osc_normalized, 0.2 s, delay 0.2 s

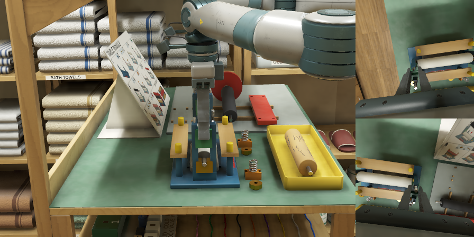R 715 -111 132, 0 0 -100, 6 -100 0, 22. L 699 138 131, 0 0 -100, 7 -100 0, 22. Base. Camera 639 1187 504, 11 -95 -31, -99 -10 -4

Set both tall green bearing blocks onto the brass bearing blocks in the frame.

[-0.002, 0.001, -0.027, 0.000, 0.000, 0.000, 1.00, 0.001, 0.002, -0.030, 0.000, 0.000, 0.000, 1.00, 0.000, 0.000, 0.000]
